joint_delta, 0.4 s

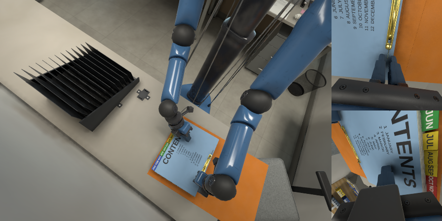R joints -34 24 56 40 -67 14, 461 197 45, -11 64 -76, 10 -75 -65, 0. L joints 17 27 62 0 -88 -7, 573 362 47, 0 0 -100, -17 99 0, 12. Torso joints 797. Base. Camera 699 163 760, -34 -19 -92, -69 71 11

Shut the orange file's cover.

R499501495499502500500 L500486547500466507488 B500500500
